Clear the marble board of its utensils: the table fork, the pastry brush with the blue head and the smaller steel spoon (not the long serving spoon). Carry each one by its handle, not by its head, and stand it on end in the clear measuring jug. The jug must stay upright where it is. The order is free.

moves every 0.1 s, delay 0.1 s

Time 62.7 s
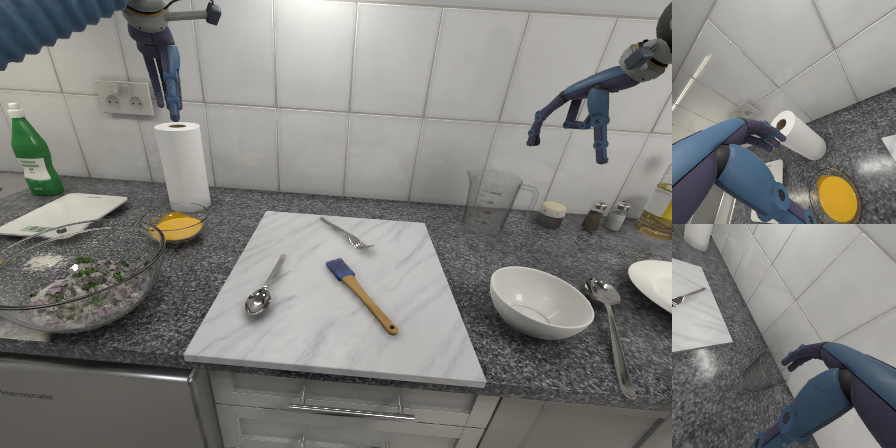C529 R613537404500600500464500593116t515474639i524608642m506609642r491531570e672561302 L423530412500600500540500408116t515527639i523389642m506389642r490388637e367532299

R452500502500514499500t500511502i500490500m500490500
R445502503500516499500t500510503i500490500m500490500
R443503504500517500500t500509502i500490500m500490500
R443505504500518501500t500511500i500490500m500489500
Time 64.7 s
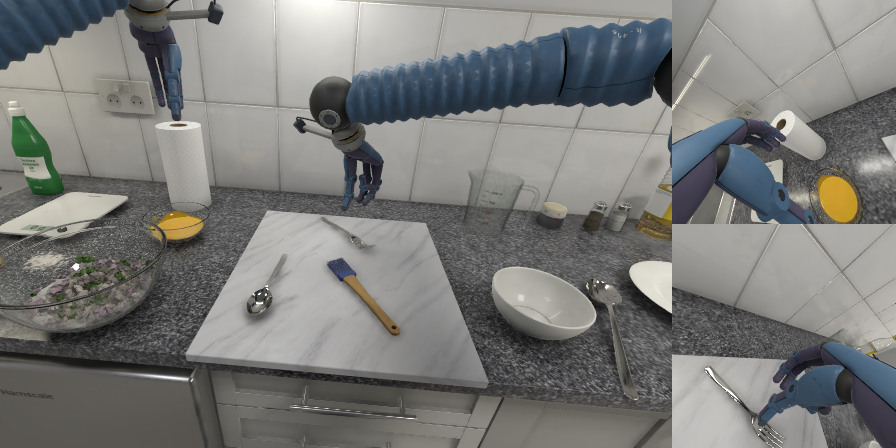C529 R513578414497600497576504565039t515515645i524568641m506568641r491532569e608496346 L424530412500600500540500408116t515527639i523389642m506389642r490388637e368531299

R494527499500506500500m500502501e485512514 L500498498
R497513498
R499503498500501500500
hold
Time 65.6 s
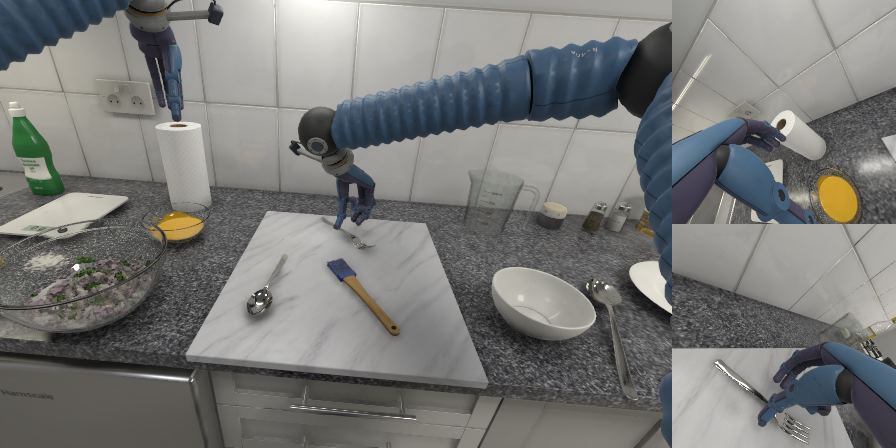C529 R511588414497600497581504559041t515514644i523570642m506570642r491531570e602499351 L424530412500600500540500408116t515527639i523389642m506389642r490388637e368531299

hold
hold
hold
Rt500501500m500499500
R500500498t500505500i500497500m500495500
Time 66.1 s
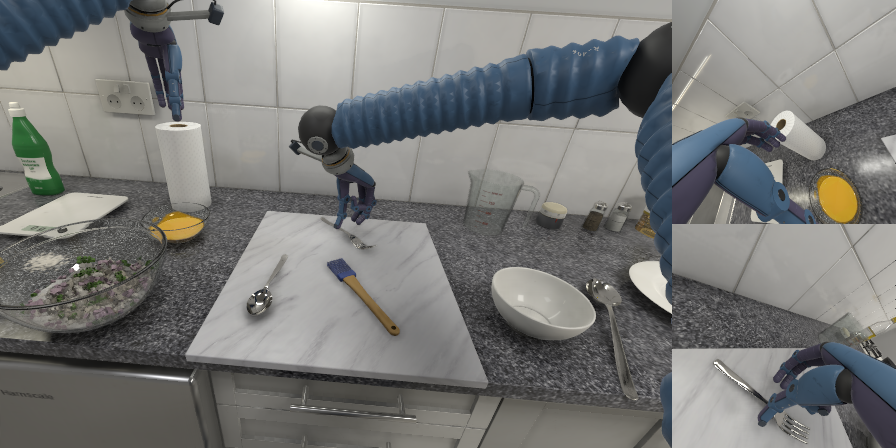C529 R511587413497600497581504559041t515514644i523570642m506570642r491531570e602499351 L424530412500600500540500408116t515527639i523389642m506389642r490388637e368531299

R500502498i500493500
R500504499500500501500t499505500i500496500m500495500
R500504499t499504500i500496500m500495500
R500504498t500501500i500501500m500499500
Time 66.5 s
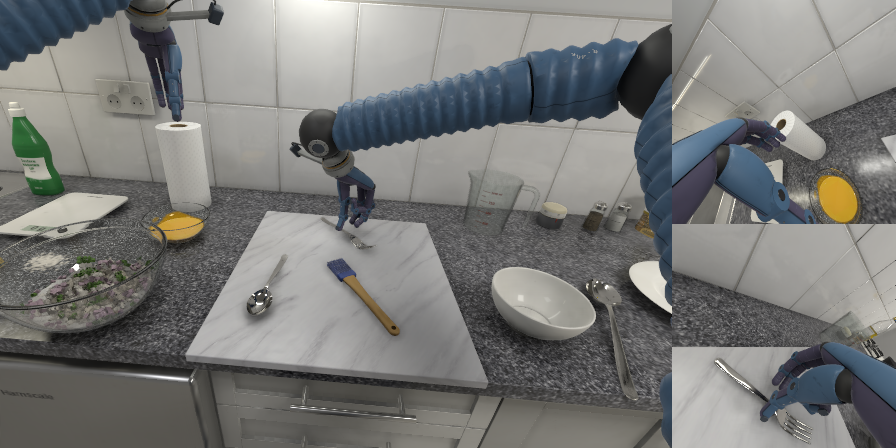C529 R511589414496600497581505559029t515520644i523564642m506564642r491531570e602500351 L424530412500600500540500408116t515527639i523389642m506389642r490388637e368531299

R500504498t501509500i500496499m500497498r500501499
R500504498t500501500i500500501m500499500r500501500
R500504499500501500500i500497501m500498501r500500501
R500503499m500499501
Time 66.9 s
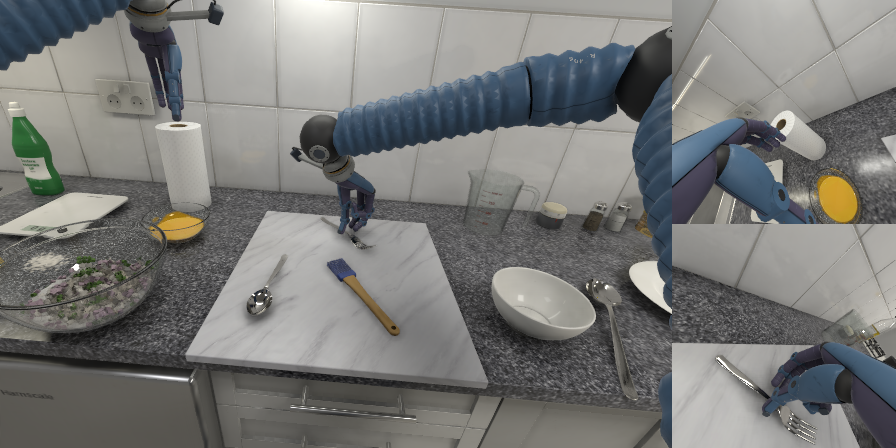C529 R511592413496600497581505559022t515525644i523563642m506561642r491532570e602500351 L424530412500600500540500408116t515527639i523389642m506389642r490388637e368531299

R499502499
R499502499
R499502499
R500502498
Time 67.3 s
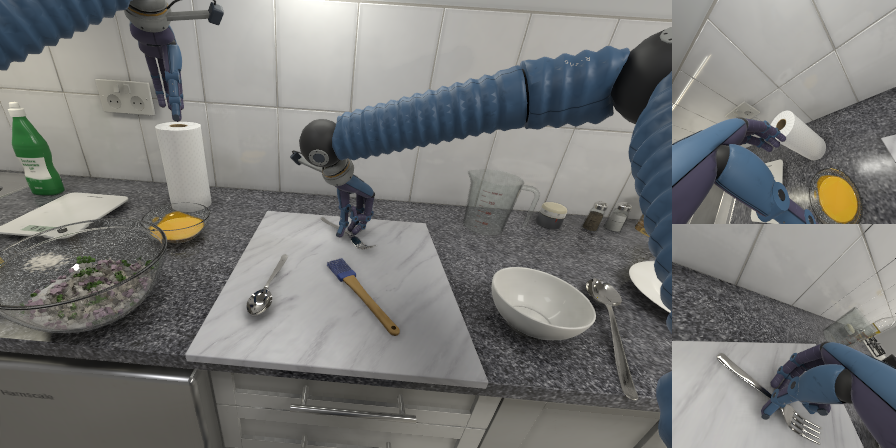C529 R511593413496600497581505558023t515523644i523560642m506561642r491531571e602501352 L424530412500600500540500408116t515527639i523389642m506389642r490388637e368531299

R500498498
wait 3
Ri501500500
hold
Rt500502500i500498500m500498500
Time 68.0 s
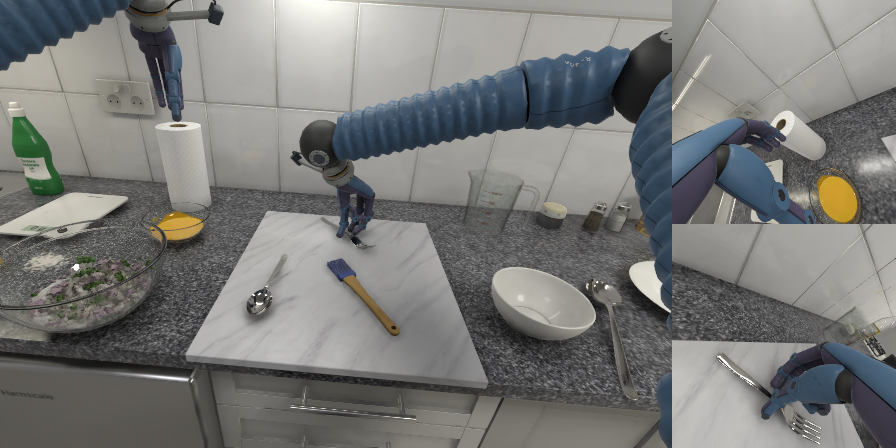C529 R511593413496600497581505558023t515523644i524560642m506561642r491531571e602501352 L424530412500600500540500408116t515527639i523389642m506389642r490388637e368531299

Rt500505500i500495500m500495500
R499499499i500495500m500495500
Rt500505500i500494500m500495500
Rt500504500i500495500m500495500
Rt500504500i500494500m500495500
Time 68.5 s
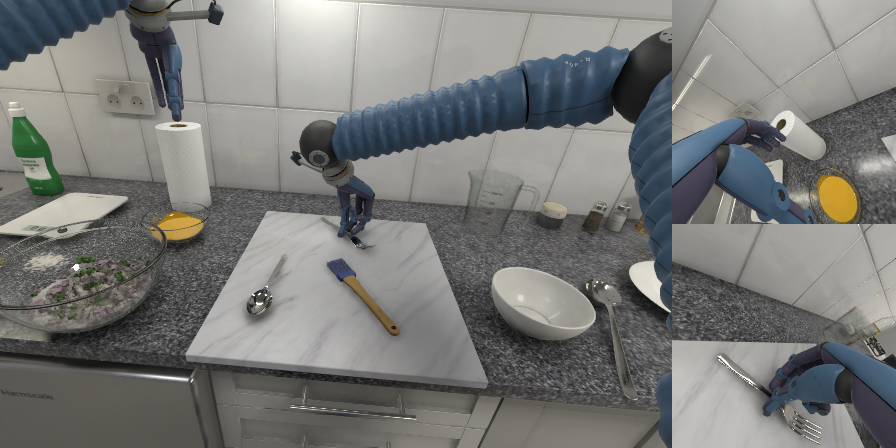C529 R511594413496600497581505558013t515527644i524554642m506555642r491531571e602501352 L424530412500600500540500408116t515527639i523389642m506389642r490388637e368531299

Rt500504500i500494500m500495500
Rt500499500i500499500m500495500
Rt501500500i499498499m500499499
Rt501507500i499497498m500498498r500500498
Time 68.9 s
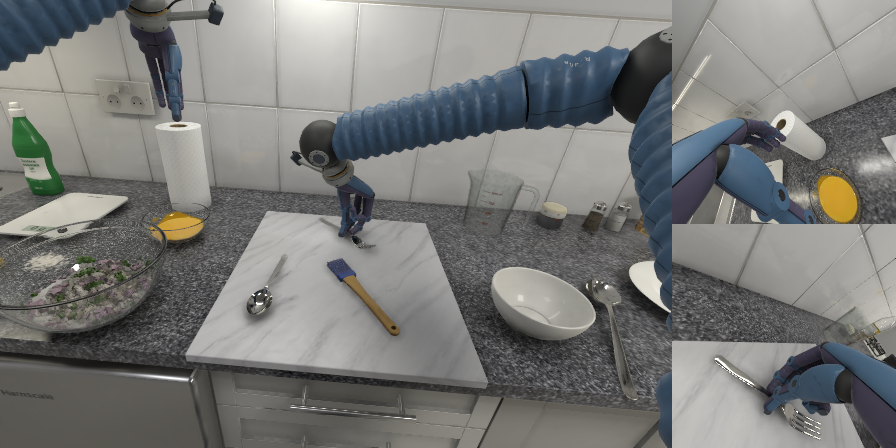C529 R511593413496600497581505558006t514529644i524549643m506550643r491531571e602501352 L424530412500600500540500408116t515527639i523389642m506389642r490388637e368531299

Rt501514499i498494498m500496497r500500496
Rt501517499i498493497m500494497
R500498499r500500496
R501494499i498492497m499493497r500501496
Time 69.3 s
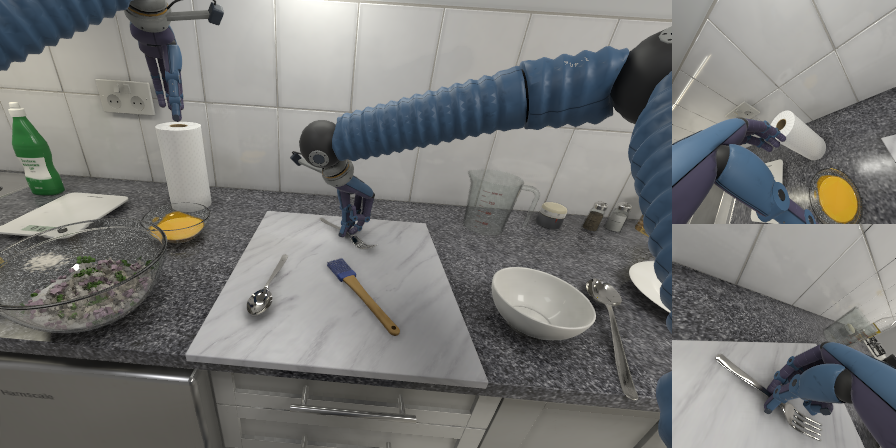C529 R511594413496600497581505558004t514530644i524549642m506549642r491531567e602501352 L424530412500600500540500408116t515527639i523389642m506389642r490388637e368531299

R502489499
R503481499500499500500r500501497
R504474500499498499500r500501497
R508466501496495496500
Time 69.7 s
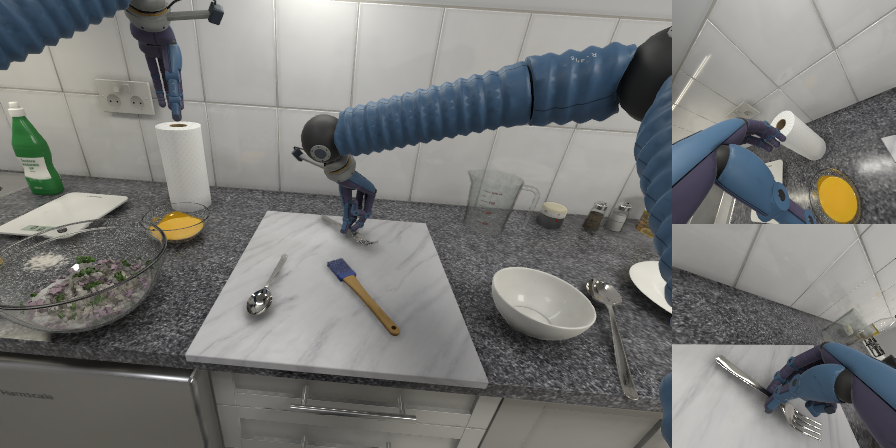C529 R512590413496600497581505558004t514530644i524548642m506549642r491532563e603500351 L424530412500600500540500408116t515527639i523389642m506389642r490388637e368531299

R512460503494492494500r500501497e501491494
R518457506492490492500e504492493
R525456508491488491500r500501498
R531459509491487490500r500502498
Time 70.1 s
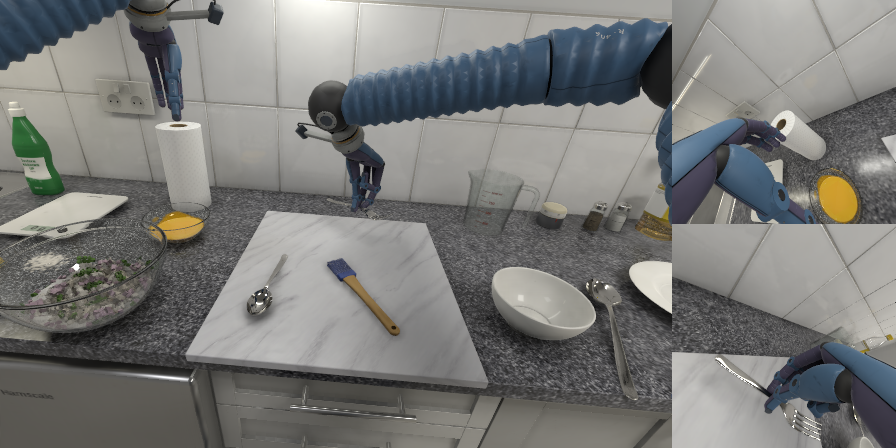C529 R518575415504599489575504566004t514530644i524548642m506549642r491534559e605495347 L424530412500600500540500408116t515527639i523389642m506389642r490388637e368531299

R536463509491487489500
R539467509492488488500
R540469510493488488500e510498493
R540471510493487488500
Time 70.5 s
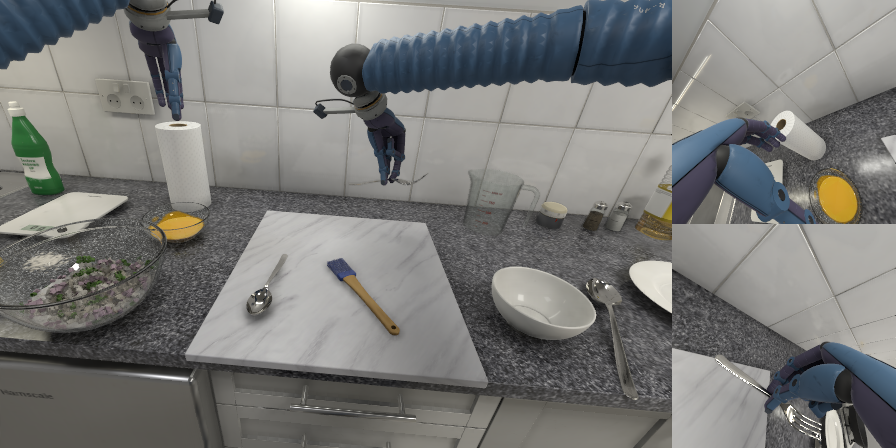C529 R533560419521595479562504578004t514530644i524548642m506549642r491536557e610491342 L424530412500600500540500408116t515527639i523389642m506389642r490388637e368531299

R541472510493487488500
R541471509494487488500
R541472509495487487500
R542474509496487487500
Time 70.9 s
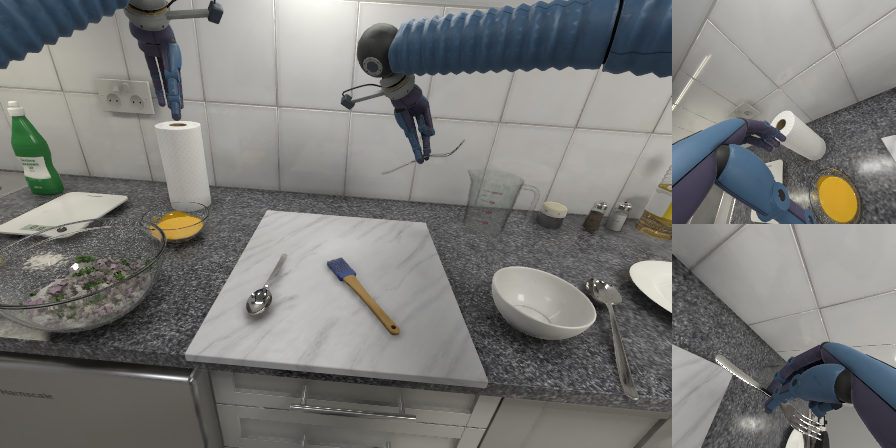C529 R552548423541588475547503588004t514530644i524548642m506549642r491536557e616489336 L423530412500600500540500408116t515527639i523389642m506389642r490388637e368531299

R543477509496488487500
R545480509496488487500e518504491
R546484509497487487500
R547488509498487486500
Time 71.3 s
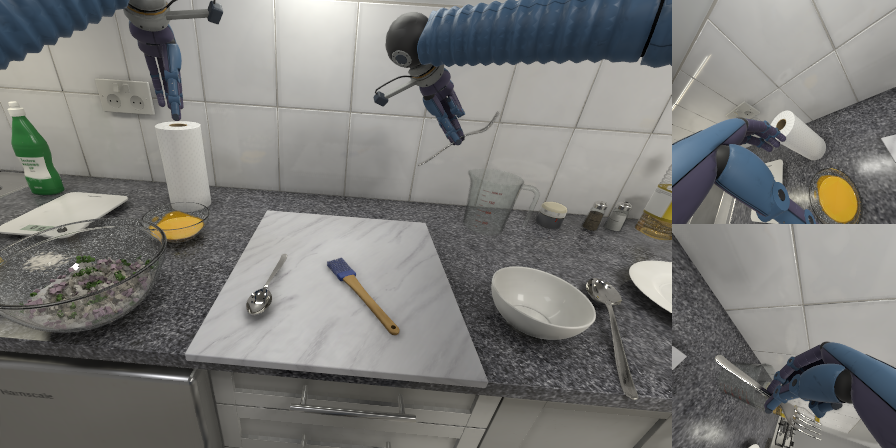C529 R571539428560577479531502595004t514530644i524548642m506549642r491536557e623489331 L423530412500600500540500408116t515527639i523389642m506389642r490388637e368531299

R548491509498487486500
R548495509499487486500
R547499508499487487500
R543502507500488488500
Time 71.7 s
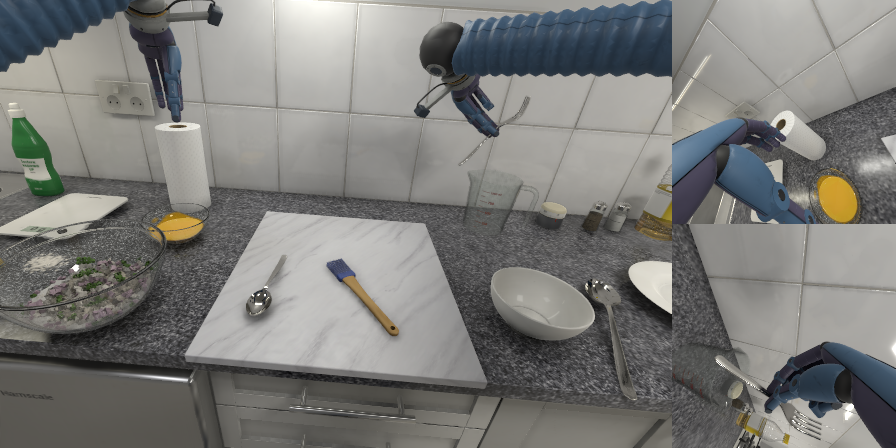C529 R592535433577563489513501599004t514530644i524548642m506549642r491536557e634492324 L423530412500600500540500408116t515527639i523389642m506389642r490388637e367532299

R538502507500490490500
R531502505500494493500
R524502504500497496500
R513500501
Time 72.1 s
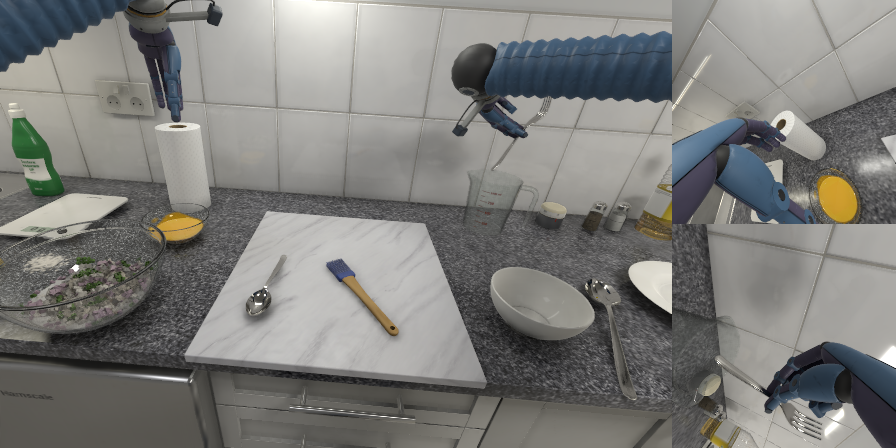C529 R609536436586551500500501600004t514530644i524548642m506549642r491536557e644499318 L423530412500600500540500408116t515527639i523389642m506389642r490388637e367532299

hold
R499497498
hold
hold
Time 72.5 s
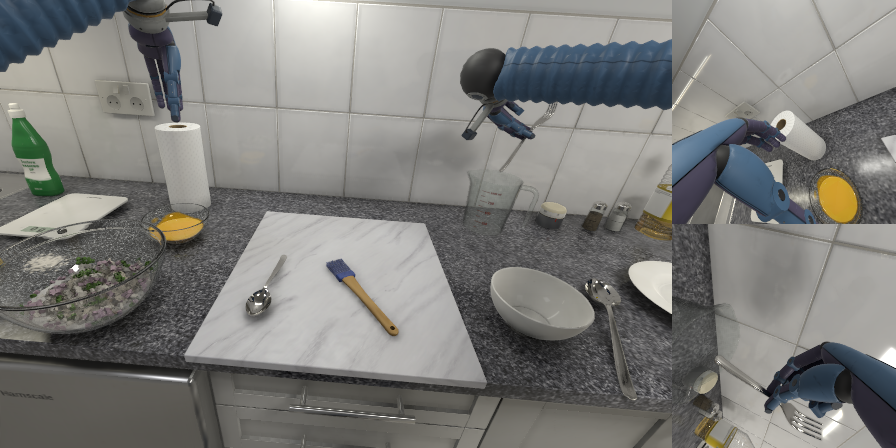C529 R613537437587550501499501600004t514530644i524548642m506549642r491536557e646500317 L423530412500600500540500408116t515527639i523389642m506389642r490388637e367532299

hold
R499505498
R497514497501500501500
R497522497501500503500
R498526497500500503500
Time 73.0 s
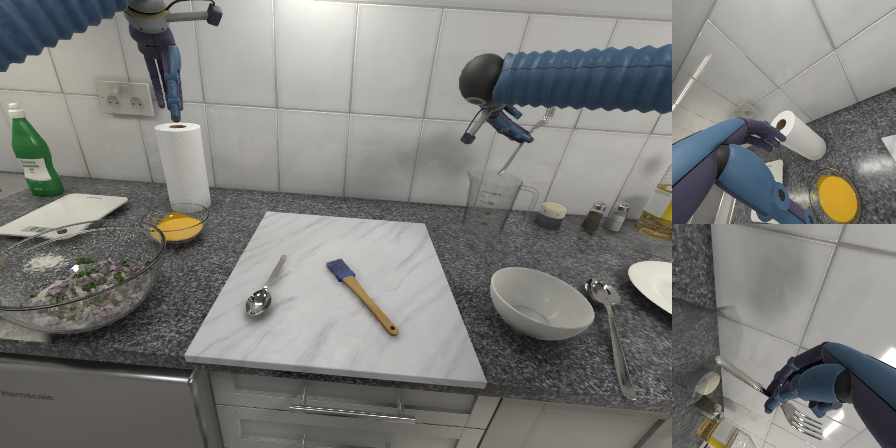C529 R612540437586551501499500600004t514530644i524548642m506549642r491536557e646501318 L423530412500600500540500408116t515527639i523389642m506389642r490388637e367532299

R499530498500500503500
R499532498
R499532498e503517508
R500532498e501516509
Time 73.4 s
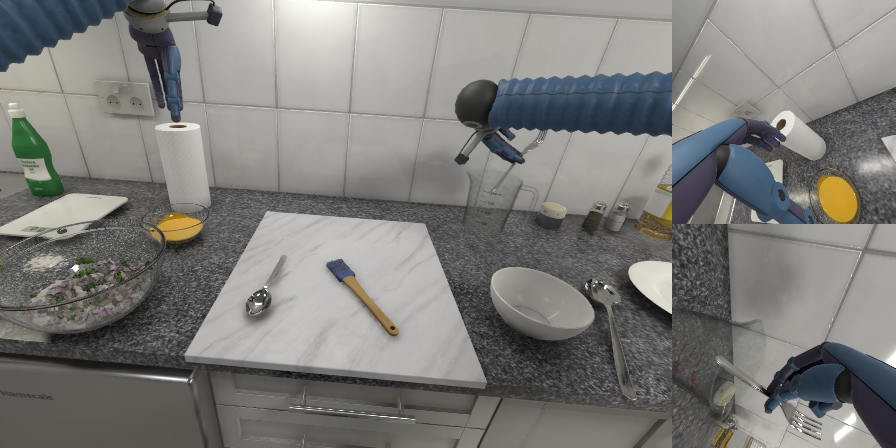C529 R612553437584554501498500600004t514530644i524548642m506549642r491536557e648506319 L423530412500600500540500408116t515527639i523389642m506389642r490388637e367532299

R500528498e500512508
R499522498e498507507
R499515498500499501500e498504505
R500510498e497503505
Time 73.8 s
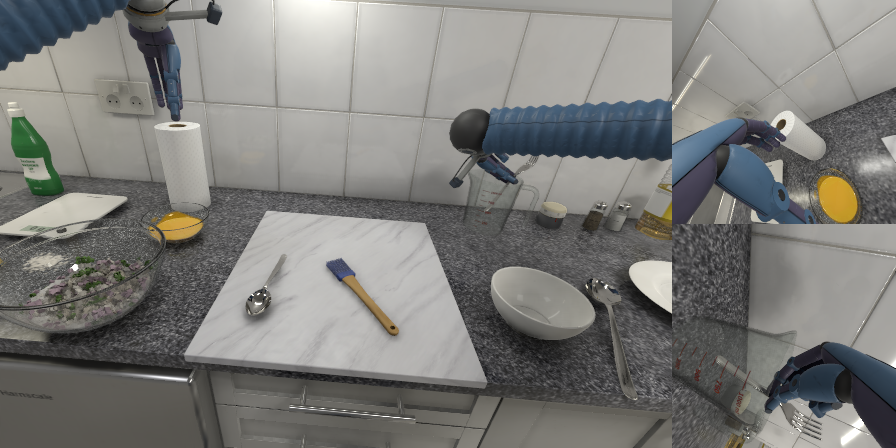C529 R612566436584554501498500600004t514530644i524548642m506549642r491536557e649511321 L423530412500600500540500408116t515527639i523389642m506389642r490388637e367531299

R500503499e497502505
hold
hold
R500498498
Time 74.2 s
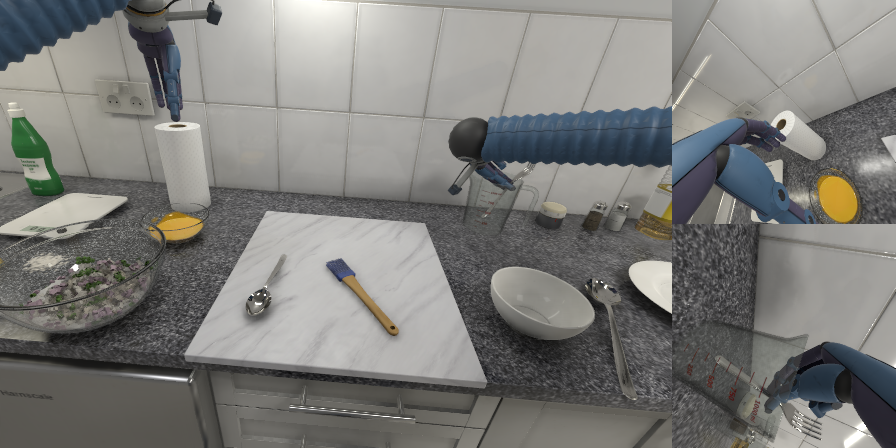C529 R612569437584555502498500600004t514530644i524548642m506549642r491536557e649512322 L423530412500600500540500408116t515527639i523389642m506389642r490388637e367531299

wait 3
R499497498
hold
R499497498
hold
hold
Rt500507500i499496499m500497499
Rt500499500i500499500m500499500
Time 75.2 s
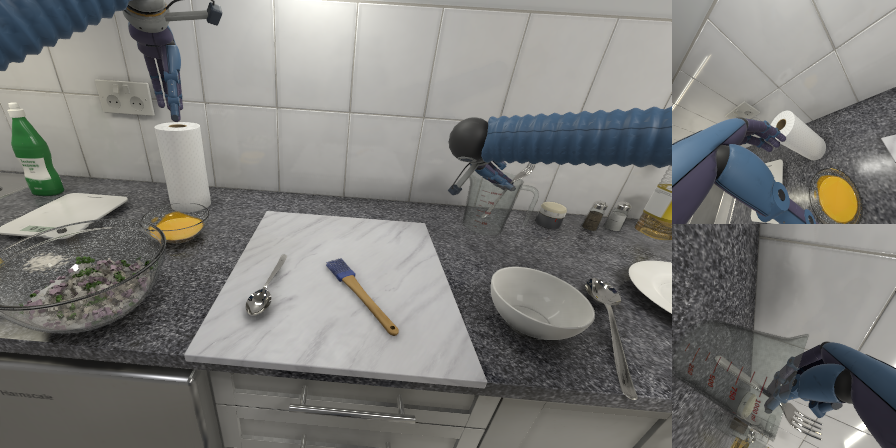C529 R612569436584555502498500600004t514530644i524548642m506549642r491536557e650513322 L423530412500600500540500408116t515527639i523389642m506389642r490388637e367532299

Ri500501500m500501500
hold
Rt501500500i500501499m500501499
Rt500499500i500501499m500501499
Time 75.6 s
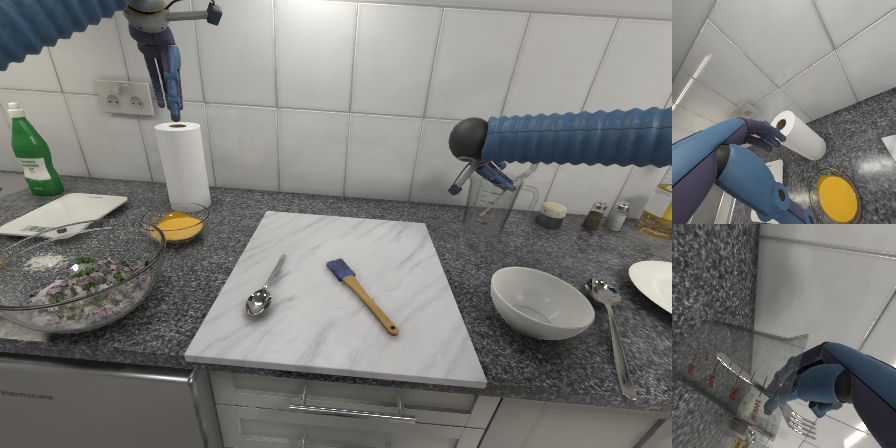C529 R612569436584555502498500600007t514528644i524550643m506551643r491536557e650513322 L423530412500600500540500408116t515527639i523389642m506389642r490388637e367532299

Rt500495501i500505500m500505500r500500501
Rt500492500i500510500m500509500r500498506
Rt500494500r500496508
Rt500498500r500496508
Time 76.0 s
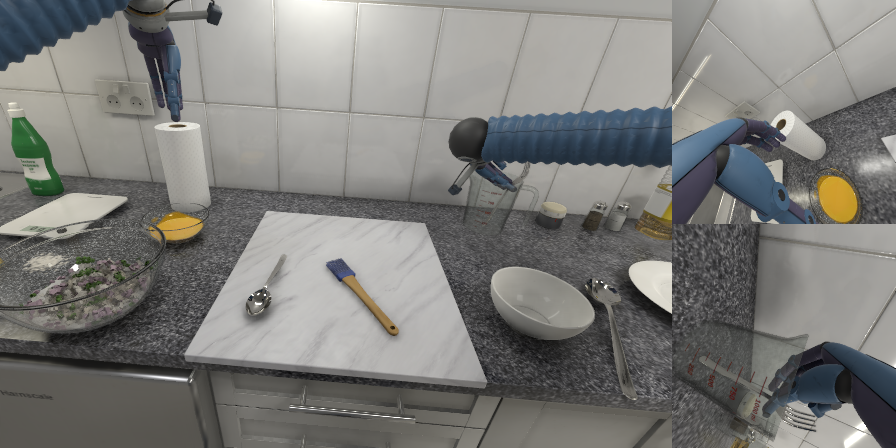C529 R612569436584555502498500600017t514524645i524555642m506556642r491535559e650513322 L423530412500600500540500408116t515527639i523389642m506389642r490388637e367532299

Rt500501500i500501500r500498506
Rt500502500r500500504
Rr500500503
hold
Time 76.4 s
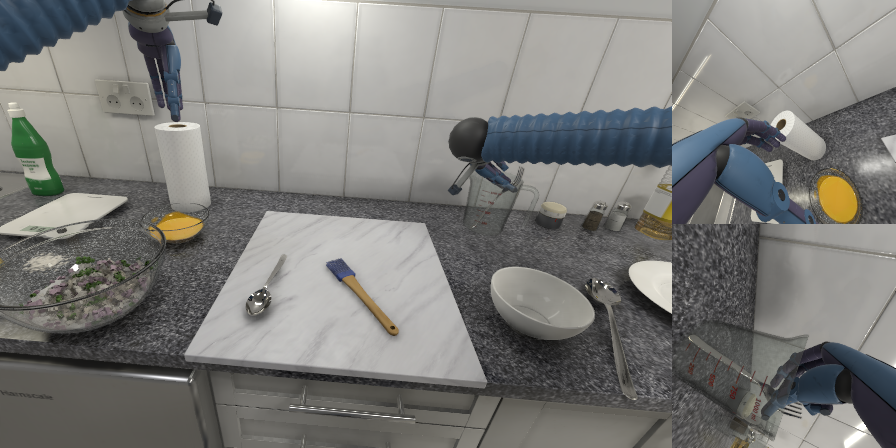C529 R612569436584555502498500600023t514522645i524560642m506560642r491531569e650513322 L423530412500600500540500408116t515527639i523389642m506389642r490388637e367532299

Rr500500501
hold
hold
R497490498t500496500i500504500m500504500
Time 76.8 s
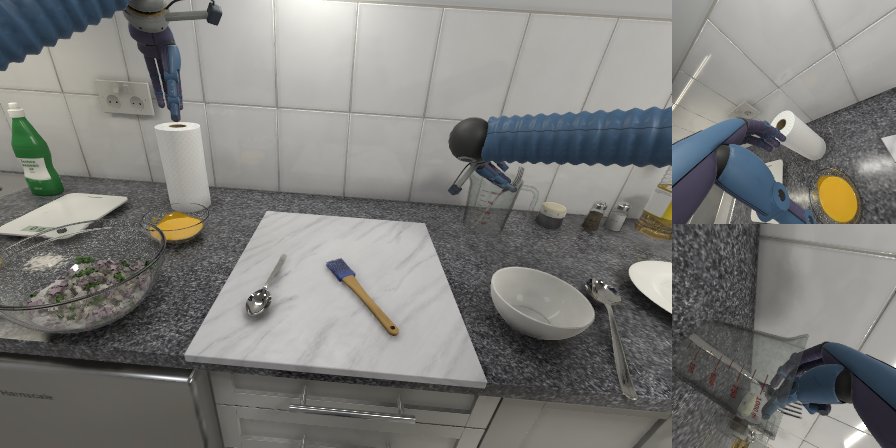C529 R612569436584555502498500600022t514523645i524560642m506560642r491531570e650513322 L423530412500600500540500408116t515527639i523389642m506389642r490388637e367532299

R493481498t500493500i500507500m500507500
R489470498
R486463498500499500500
R484457497500493503500
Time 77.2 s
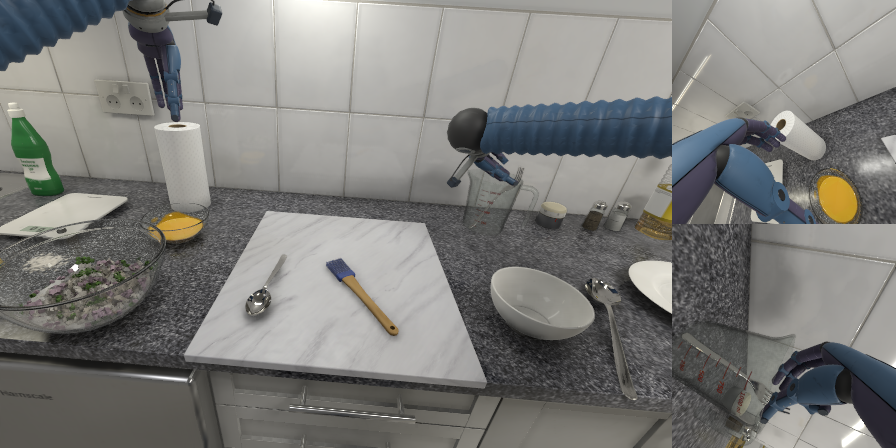C529 R609563436584555502498500600034t514517645i524566642m506566642r491531570e648509321 L423530412500600500540500408116t515527639i523389642m506389642r490388637e367532299

R484455495500487507500
R483458490499484509500
R479462486498483508500
R473472479497483508500
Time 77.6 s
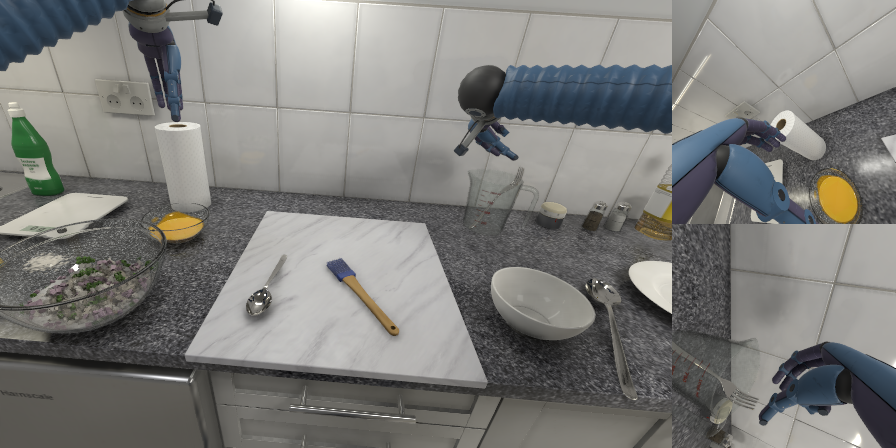C529 R602546435578561514482500598036t514516645i524567642m506567642r491531570e652508316 L423530412500600500540500408116t515527639i523389642m506389642r490388637e367532299

R469482473497483508500
R468492469496483508500
R469497468496483508500e515525494
R469500467495483507500
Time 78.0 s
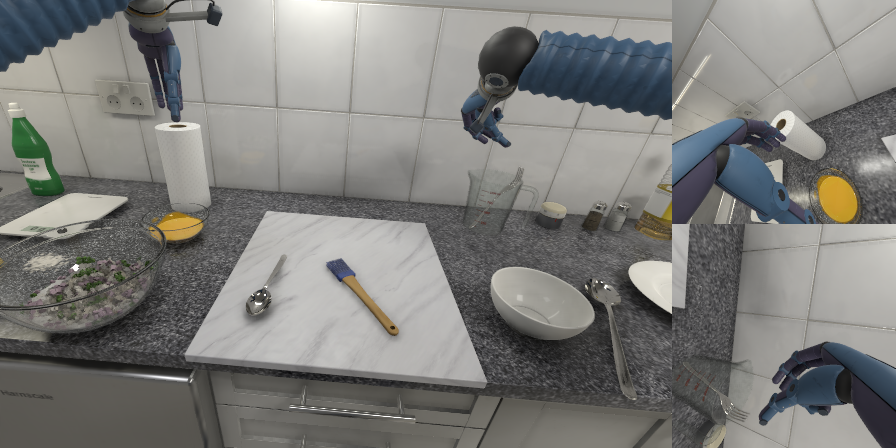C529 R589539427565570529458501591036t514516645i524567642m506567642r491531570e658513310 L423530413500600500540500408116t515527639i523389642m506389642r490388637e367532299

R470501467495483507500
R469502468494483507500
R469503468493483507500
R469504468493483506500
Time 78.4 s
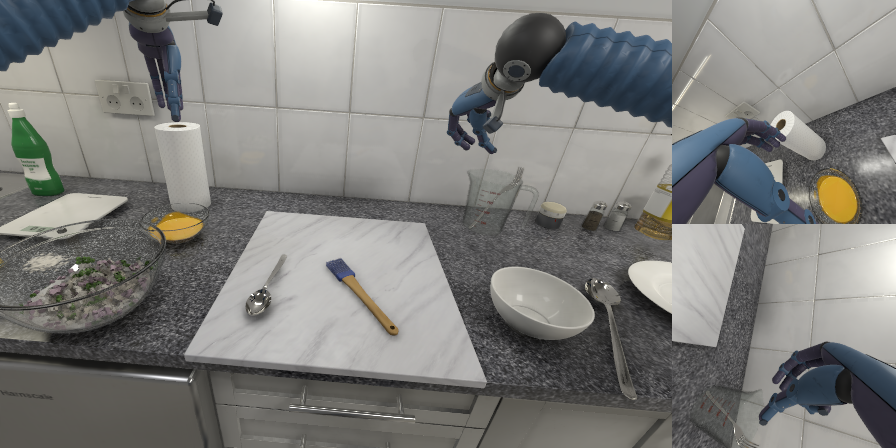C529 R576540414549578539437501578036t514516645i524567642m506567642r491531570e663522308 L423530413500600500540500408116t515527639i523389642m506389642r490388637e367532299

R469505468493483506500
R469505469492483505500
R469506470492483505500
R469507470492483504500
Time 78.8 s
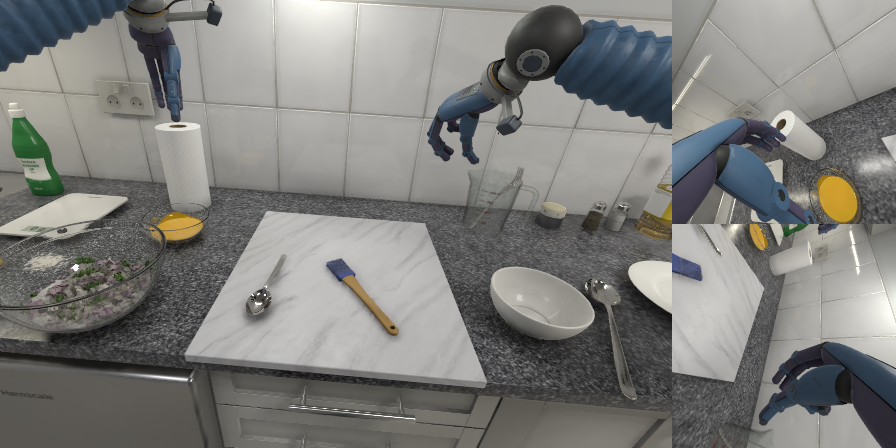C529 R562543402533585541420502560036t514516645i524567642m506567642r491531570e665526307 L423530413500600500540500408116t515527639i523389642m506389642r490388637e367532300

R470509470492483504500e498505505
R470509470491483503500
R470510471491483503500
R469509471491483502500
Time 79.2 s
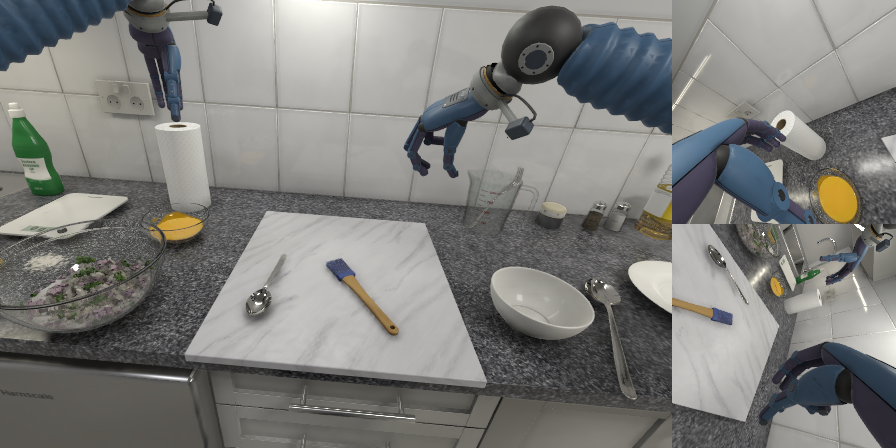C529 R549547390519591538407503538036t514516645i524567642m506567642r491531570e665527308 L423530413500600500540500408116t515527639i523389642m506389642r490388637e367532300

R469510470491483502500
R469512471490483501500
R470514473490483501500
R471518474491483500500
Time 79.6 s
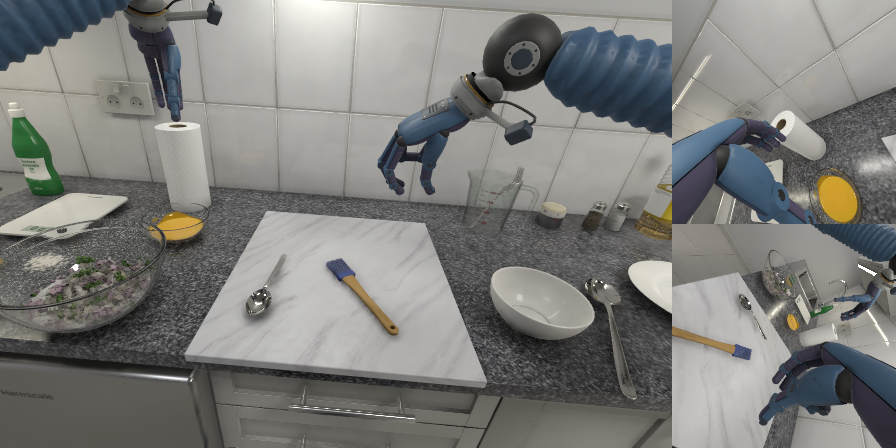C529 R535552378508595530401504513036t514516645i524567642m506567642r491531570e662522310 L423530413500600500540500408116t515527639i523389642m506389642r490388637e367532300

R472523475491483499500
R475528478491483499500
R478531481491483499500
R482534484491483498500e482500524
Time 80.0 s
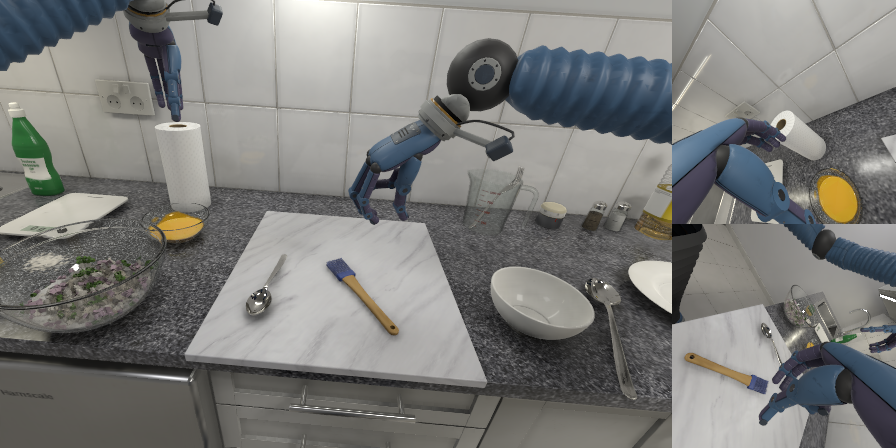C529 R524561368503598519401506488036t514516645i524567642m506567642r491531570e656516316 L423530413500600500540500408116t515527639i523389642m506389642r490388637e368532300

R485536487492483497500
R488537490492484497500
R491535492493485497500
R494529494495489498500
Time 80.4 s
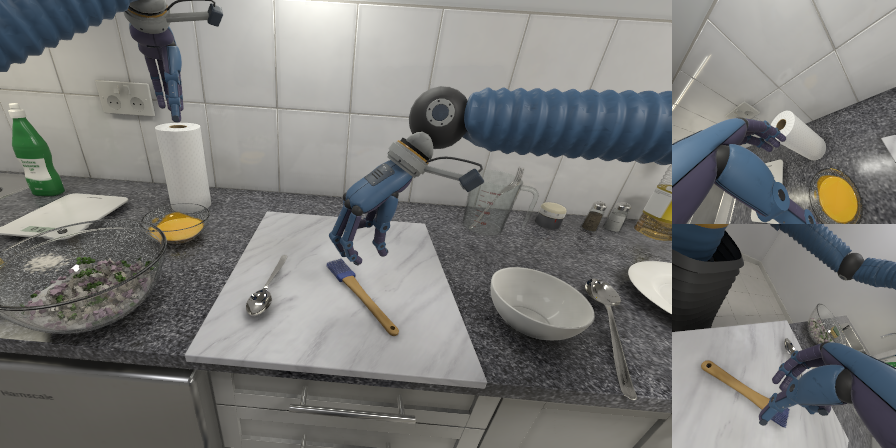C529 R517577362504600508407506464036t514516645i524567642m506567642r491531570e649515325 L423530413500600500540500408116t515527639i523389642m506389642r490388637e368532300

R496522496497494499500
R498512497
R499503498500499500500
hold
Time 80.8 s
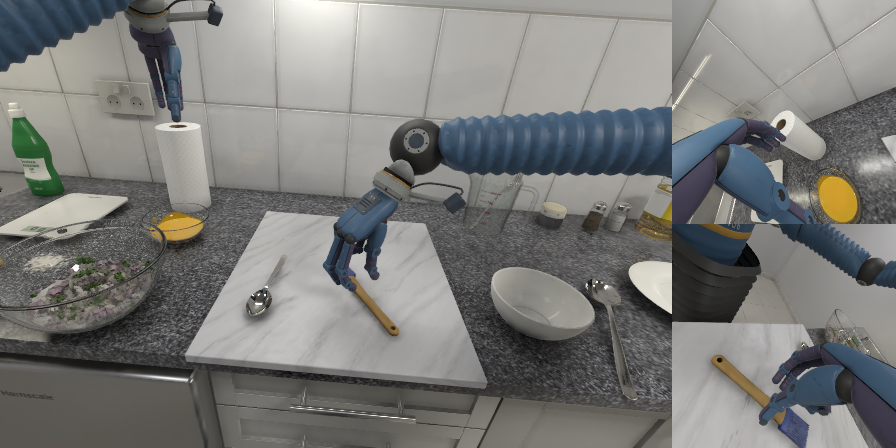C529 R515587361505600503412506454036t514516645i524567642m506567642r491531570e645516330 L423530412500600500540500408116t515527639i523389642m506389642r490388637e368532299

R500498499
hold
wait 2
R500499499
hold
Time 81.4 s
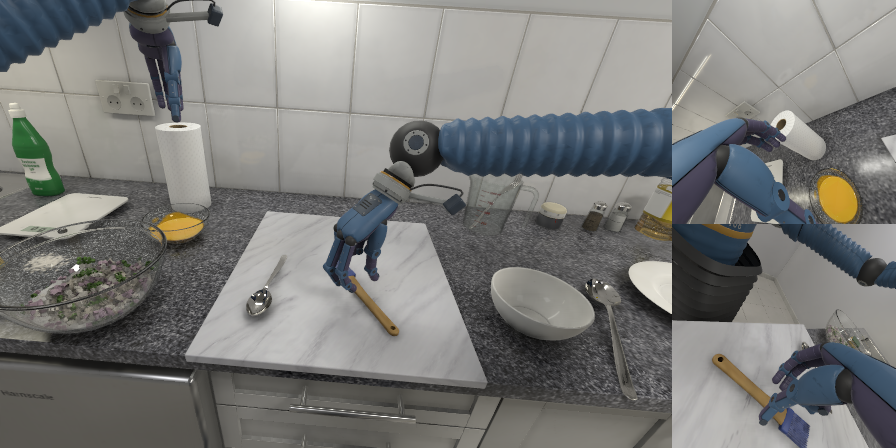C529 R515588361505600503412506453036t514516645i524567642m506567642r491531570e645516330 L423530413500600500540500408116t515527639i523389642m506389642r490388637e368532299

hold
hold
R498503499500500499500
R497508500500501499500
R497510500
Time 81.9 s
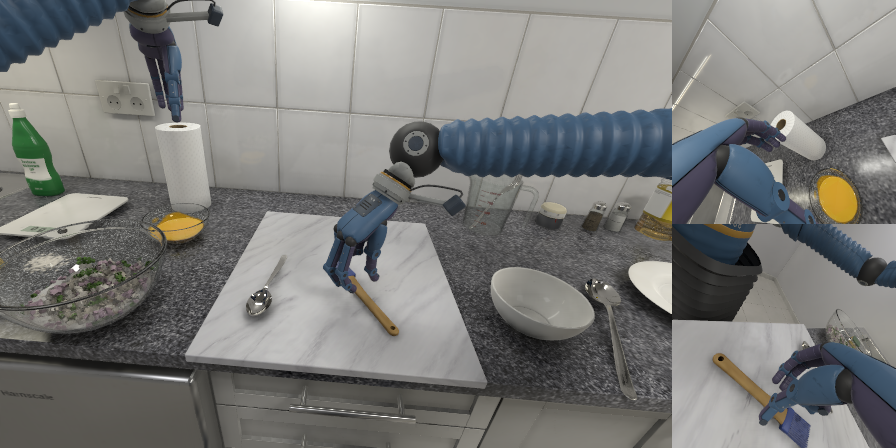C529 R515588361505600503412506453036t514516645i524567642m506567642r491531570e644516330 L423530413500600500540500408116t515527639i523389642m506389642r490388637e368532300

R499510499
R500508498
R500506498
hold
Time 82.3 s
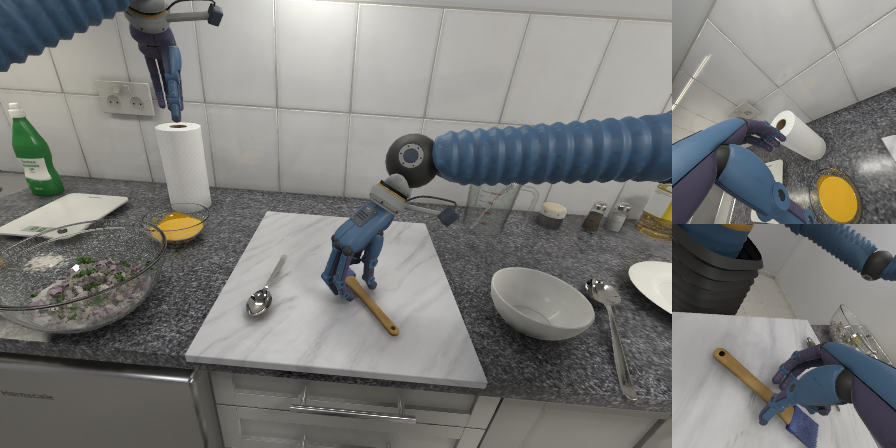C529 R515593361506600503411507454036t514516645i524567642m506567642r491531570e643517331 L423530413500600500540500408116t515527639i523389642m506389642r490388637e368532299

hold
Ri500500501m501500500
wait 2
Rt500503500i500498500m500497500
Rt500505500i500495500m500495500
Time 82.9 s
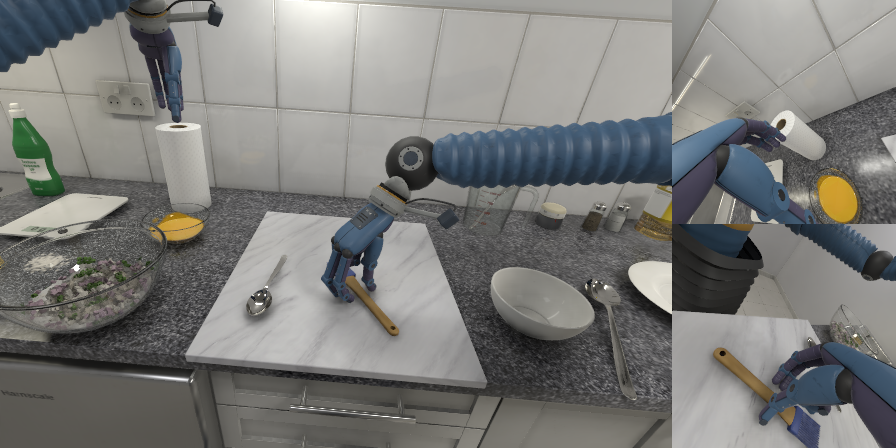C529 R515594361505600503411506454036t514516645i524566642m507567642r491531570e643517332 L423530413500600500540500408116t515527639i523389642m506389642r490388637e368532300

Rm500495500
Rt500505500i500495500m500495500
Rt500505500i500495500m500495500
R500500499m500495500
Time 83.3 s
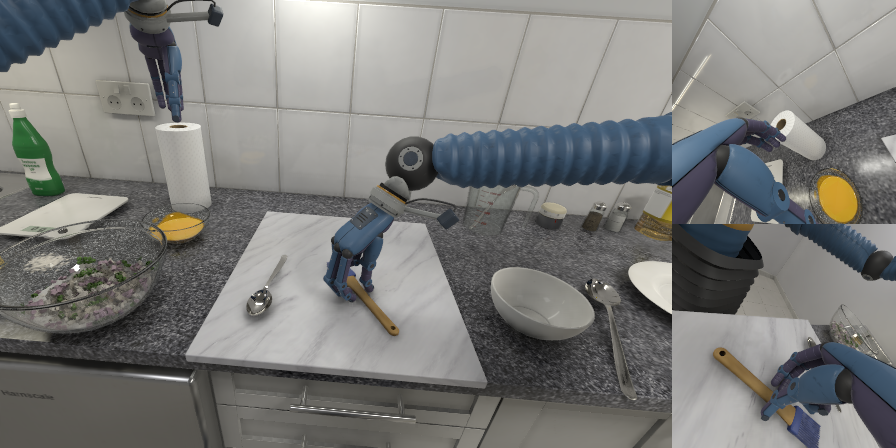C529 R515594361505600503411506454024t514522645i524562642m507560642r491531570e643517332 L423530413500600500540500408116t515527639i523389642m506389642r490388637e368532300

Rt500504500i500496500m500495500
R500500499t501500500i500496500m499500500
Ri500496500
Ri500496500m500501500
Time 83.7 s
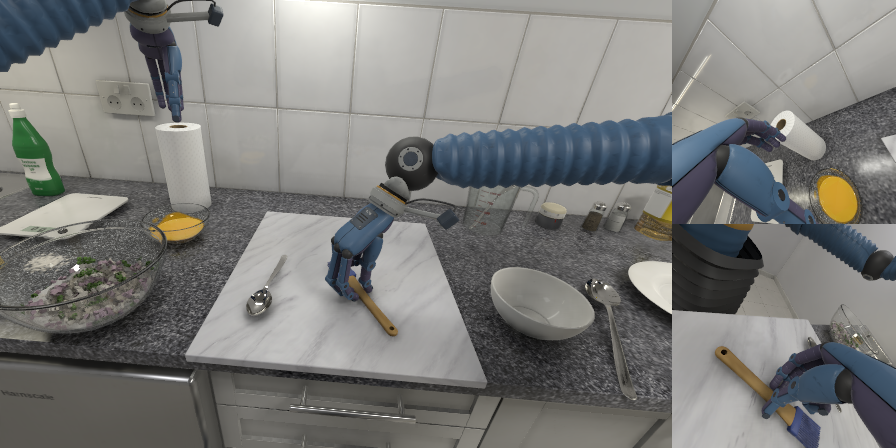C529 R515594361505600503411506454019t514524644i524557642m507557642r491531570e643517332 L423530413500600500540500408116t515527639i523389642m506389642r490388637e368532300

Ri500496500
Rt500501500i499500500m500499500
Rt500506500i499499499m500497499r500500499
Rt500511500i499497499m500495498r500500496
Rt501513500i499495499m500495498
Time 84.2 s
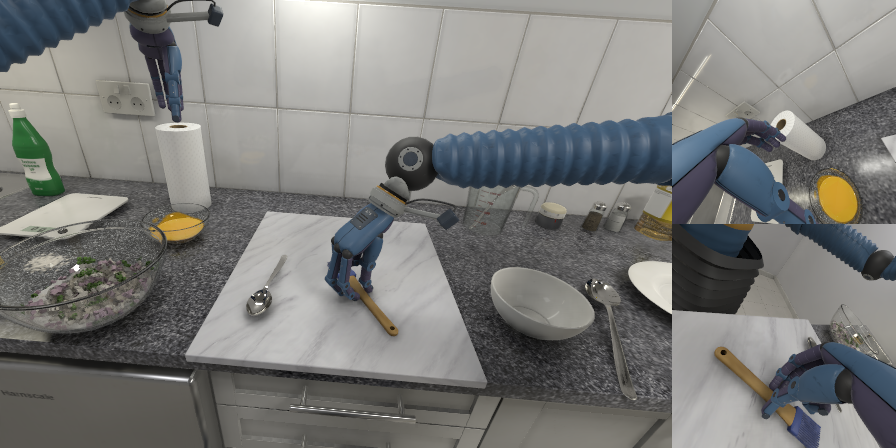C529 R515594361506600503411506454017t515524644i523555642m506557642r491531570e643517332 L423530413500600500540500408116t515527639i523389642m506389642r490388637e368532300

Rr500500496
Rt501513500i499494498m500494498r500501496
hold
Rr500501497
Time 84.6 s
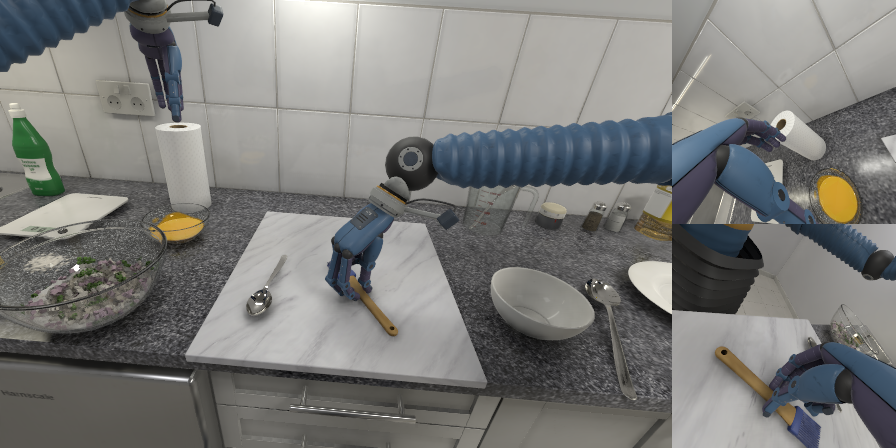C529 R515594361506600503411506454015t515525644i523555642m507556642r491532565e643517332 L423530413500600500540500408116t515527639i523389642m506389642r490388637e368532300

Rr500501497
hold
Rr500501497
hold
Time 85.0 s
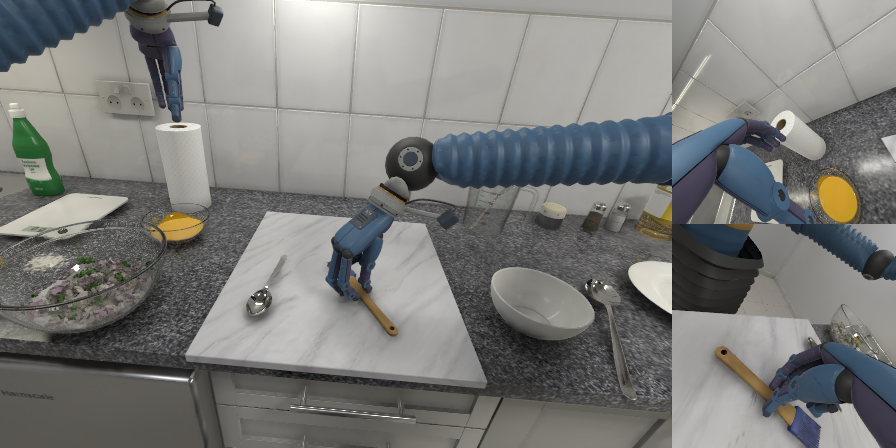C529 R515594361506600503411506454015t515525644i524555642m507556642r491533561e643517332 L423530413500600500540500408116t515527639i523389642m506389642r490388637e368532300

Rr500502498
hold
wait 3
R500497500
R501493500
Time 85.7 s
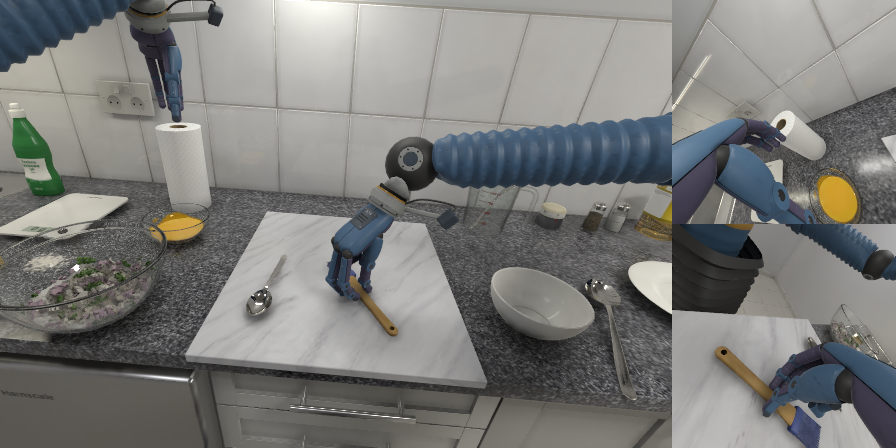C529 R515594361506600503411506454015t515525644i524555642m507556642r491535558e643517332 L423530413500600500540500408116t515527639i523389642m506389642r490388637e368532300

R502486501
R503480501500502500500
R503479501500506500500
R502483500501511501500
